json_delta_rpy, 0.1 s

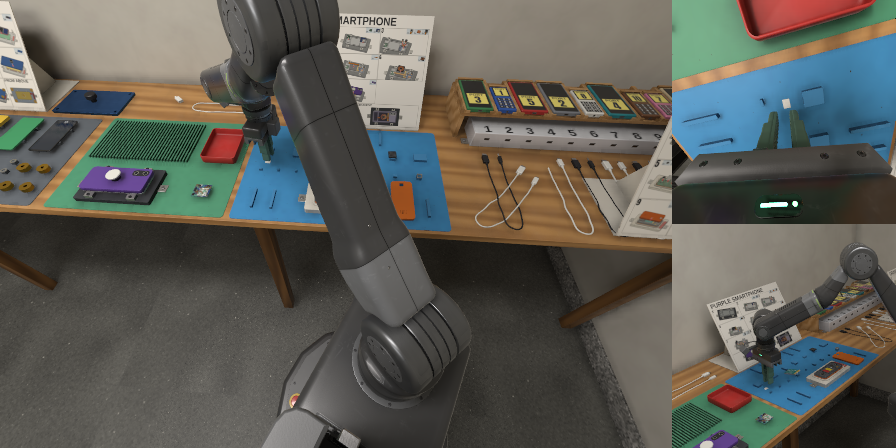R 358 520 37, 0 0 -100, 96 29 0, 15. Base. Camera -106 40 597, 51 29 -81, 50 -87 0

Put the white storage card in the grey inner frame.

{"arm": {"position": {"x": 0.2, "y": 3.5, "z": -4.7}, "rotation": {"roll": -0.2, "pitch": 0.0, "yaw": 1.9}}}
